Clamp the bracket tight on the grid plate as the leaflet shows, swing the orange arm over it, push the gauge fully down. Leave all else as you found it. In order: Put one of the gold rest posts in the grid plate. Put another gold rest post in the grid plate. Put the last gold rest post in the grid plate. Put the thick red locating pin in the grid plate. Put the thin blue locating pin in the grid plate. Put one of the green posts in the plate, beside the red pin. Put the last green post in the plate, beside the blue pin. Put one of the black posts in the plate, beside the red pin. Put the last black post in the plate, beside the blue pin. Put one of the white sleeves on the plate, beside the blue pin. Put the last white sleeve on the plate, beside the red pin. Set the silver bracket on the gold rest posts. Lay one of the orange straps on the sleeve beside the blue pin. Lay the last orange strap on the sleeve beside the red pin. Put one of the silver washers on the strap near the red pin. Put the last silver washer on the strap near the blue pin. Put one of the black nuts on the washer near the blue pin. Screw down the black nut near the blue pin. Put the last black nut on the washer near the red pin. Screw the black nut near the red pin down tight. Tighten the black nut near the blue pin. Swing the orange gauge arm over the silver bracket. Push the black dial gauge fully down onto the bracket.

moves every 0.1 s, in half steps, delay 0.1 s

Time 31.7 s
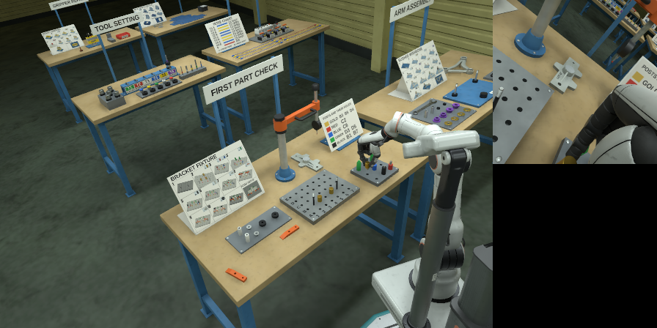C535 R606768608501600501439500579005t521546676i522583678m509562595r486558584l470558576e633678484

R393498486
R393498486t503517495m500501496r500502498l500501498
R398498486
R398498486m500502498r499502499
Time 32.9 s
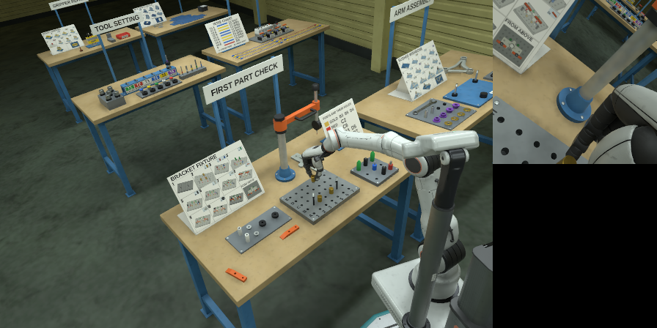C535 R542777600502600500439501579006t522546676i522583678m510564589r485560580l469559573e617682493

R504530500
R504512500
R504502497
hold
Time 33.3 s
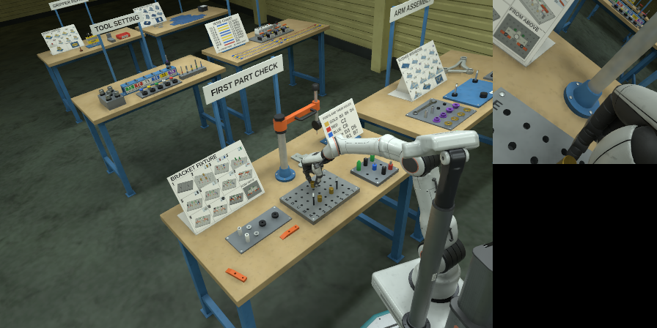C535 R542783600501600501439500579006t522546676i522583678m510564589r485560580l469559573e616682494

hold
R503498499
R505500503498500504500
R506502505497500505500
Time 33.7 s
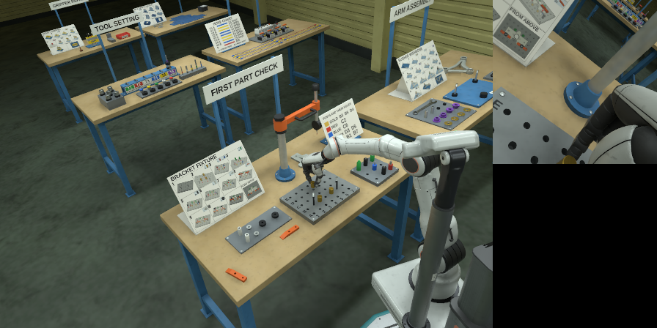C535 R542783600500600501439500579006t522546676i522583678m510564589r485560580l469559573e616682493

R506504505496500507500
R506504505
R505506503500500504500
R503506499
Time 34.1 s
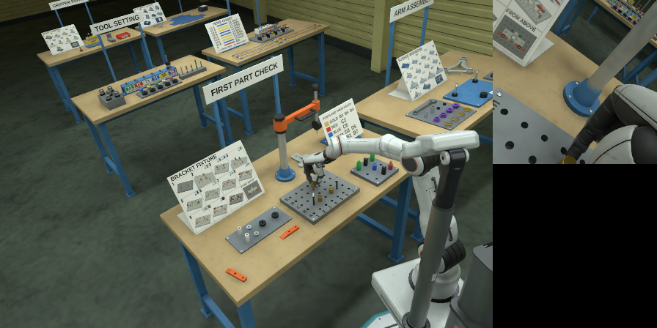C535 R543785602496600499439499579006t522546676i522583678m510564589r485560580l469559573e617683495

R504508497
R501510498
R501498498
hold
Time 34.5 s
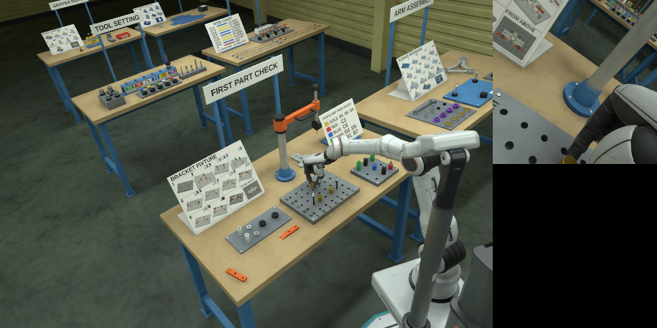C535 R543785602496600499439498579006t522546676i522583678m510564589r485560580l469559573e617683495

hold
hold
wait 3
R504500497
R504502497
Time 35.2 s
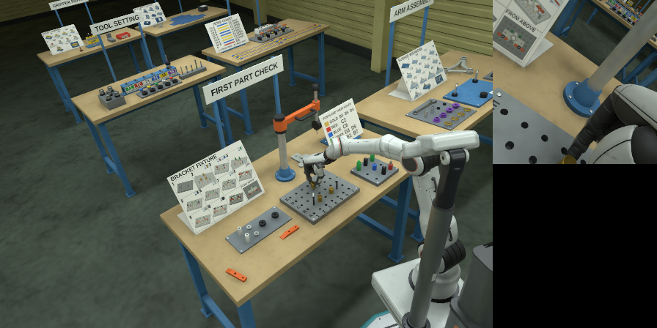C535 R543785602496600499439498579006t522546676i522583678m510564589r485560580l469559573e617683495

hold
R501504498
hold
R504502497
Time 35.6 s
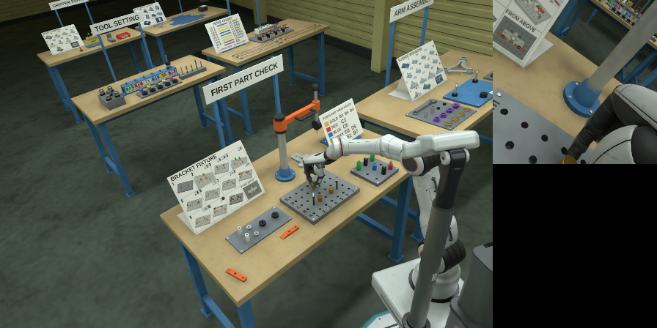C535 R543785602496600499439498579006t522546676i522582678m510564589r485560580l469559573e617683495

R504500497
R501500498
R500498500
R504496500
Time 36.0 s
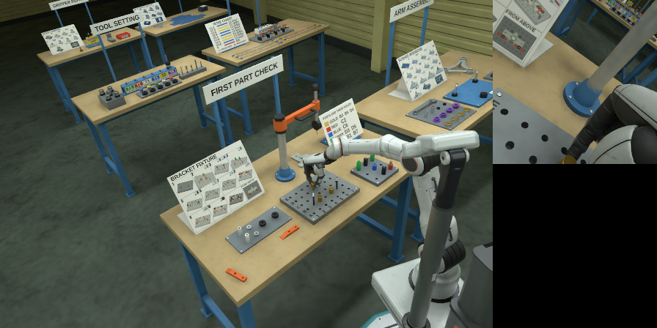C535 R543785602496600499439498579006t522546676i522583678m510564589r485560580l469559573e617683495

R504498500
R504496497
R504496495
R502498496
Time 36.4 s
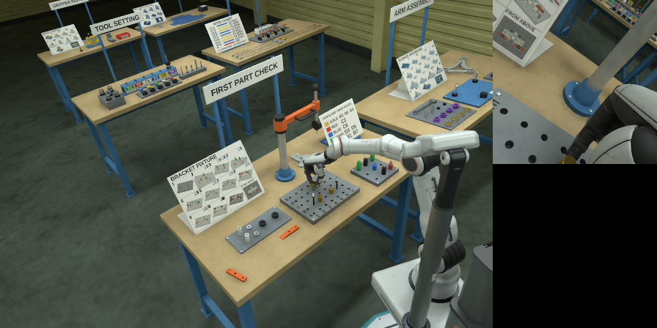C535 R543785601496600499439498579006t522546676i522583678m510564589r485560580l469559573e617683495

R501500498
R501504498
R503504499
R503504499
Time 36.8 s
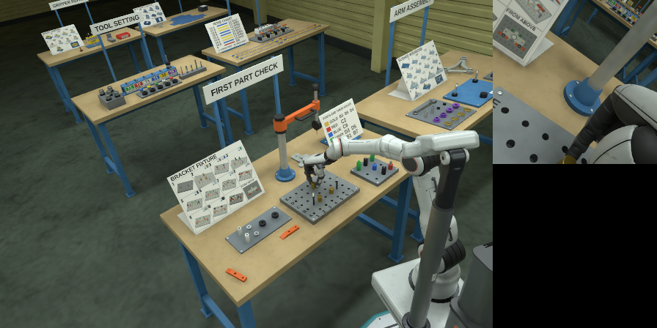C535 R543786601496600499439498579006t522546676i522583678m510564589r485560580l469559573e617683495

R503504499
R503504499
R503504499
R503504499
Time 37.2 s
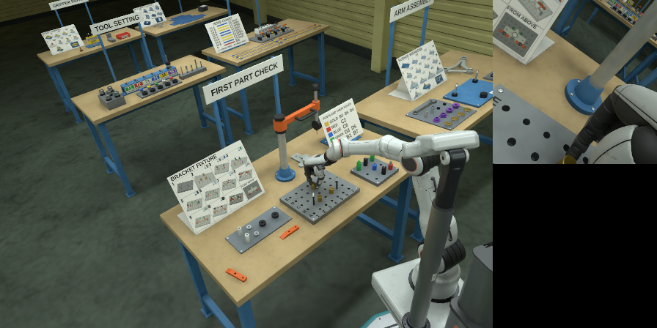C535 R543787602496600499439498579006t522546676i522583678m510564589r485560580l469559573e616683496

R503504499498500499500
R501504498
R503504499
R504504497499500502500
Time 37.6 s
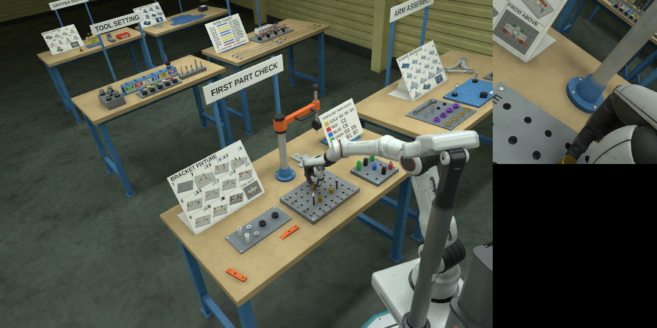C535 R543788601496600498439499579006t522546676i522582678m510564589r485560580l469559573e616684496

R504506497
hold
R503506499
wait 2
R502506496
R502504496t501518494i503483494r500501499
R503498499
hold
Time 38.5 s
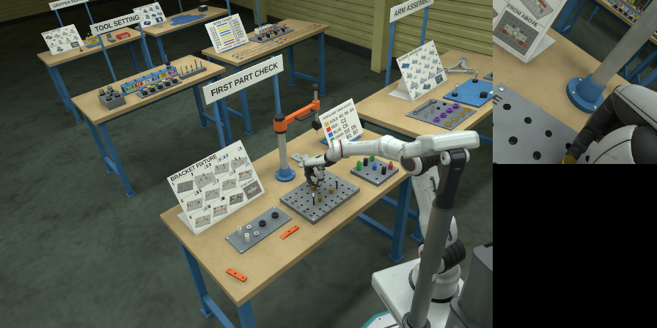C535 R543789601495600497439499579006t522546676i523583678m510564589r486560580l469559573e616684497

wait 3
Rt500510497i501491497
Rt500501500i500499500
Rt500499500i500501500
Rt500499500i500501500
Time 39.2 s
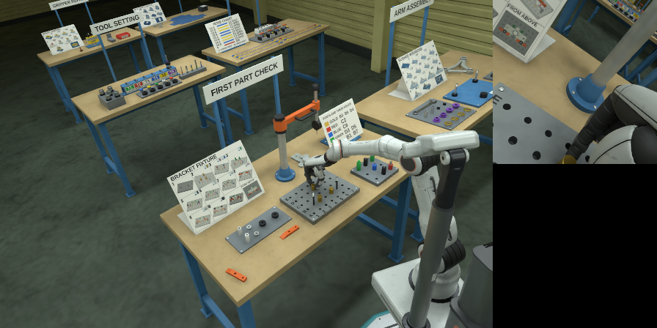C535 R543788601496600497439499579007t522545676i522584678m510564589r486561580l469559572e616684497

Rt500498500i500502500
Rt500498500i500502500
Rt500491500i499511500m500500503r500498503l500499502
Ri499511500m500498509r500499505l500499505
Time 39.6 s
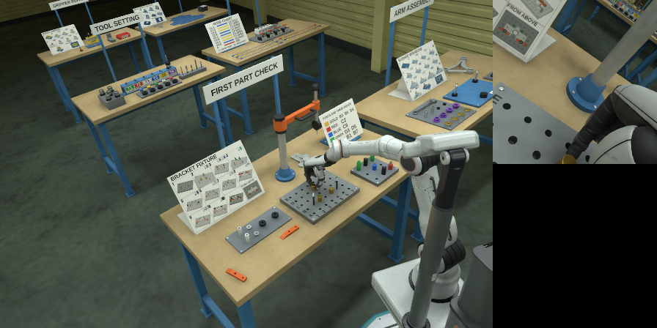C535 R543789602496600497439499579011t522543676i523586678m510564589r486561580l469559572e616684497

Rt499495500m499499506r500498505l501498505
Rm499499509r500498509l501498508
Rm499501505
Rm500501505r500499506l500500504
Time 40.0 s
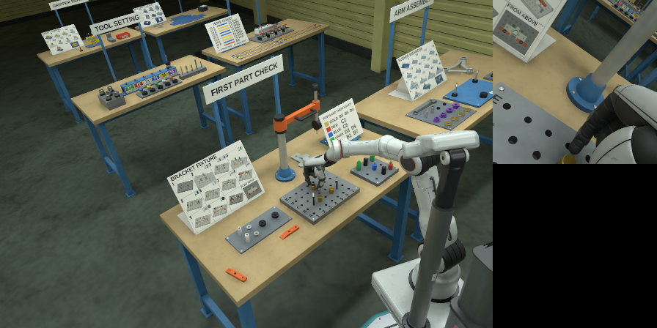C535 R543789602496600497439499579022t521536676i522597678m509562599r486557588l469556580e616684497

Rm500500503r500500503l501500502
Rm500500503r500500502
R501486498r500500502l501499501
R501462498m500500502l500499501
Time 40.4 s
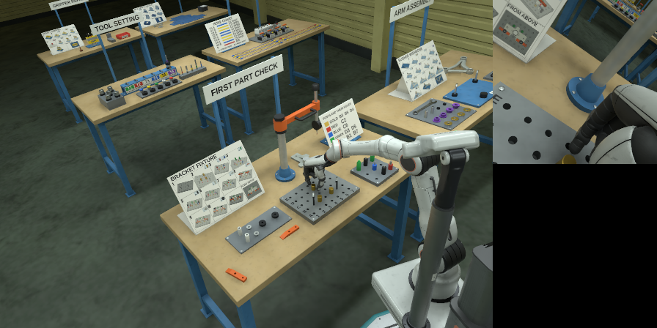C535 R543789601496600497439500579022t521536676i522597678m509563603r486557593l470556583e616684497

R507434499m500499502
R519412502500504500500
R543414508500508500500
R574442516500514500500
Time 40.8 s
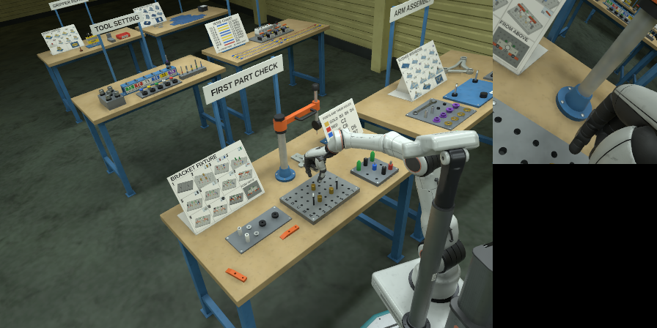C535 R545774602495600498440499580022t521536676i522597678m509562605r486557594l469555584e618682493

R600474522499518497500
R610492525499520497500
R612498526501520498500
R610500525501520498500
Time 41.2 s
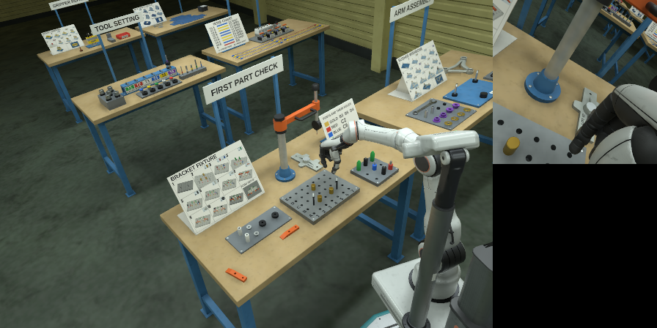C535 R566768607495600499451499587022t521536676i522597678m509562605r486557594l469555584e624679488

R610500525500520496500
R608500524500520496500
R610502525500520496500
R610500525500520496500
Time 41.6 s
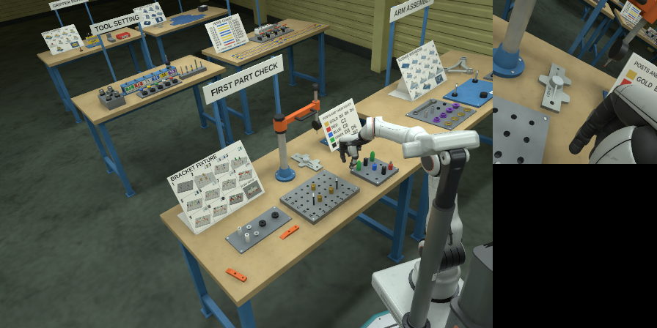C535 R592768613496600500467499594022t521536676i522597678m509562605r486557594l469555584e629678486

R610500525500520496500
R612500526500520496500
R610500525500520496500
R610500525502522496500
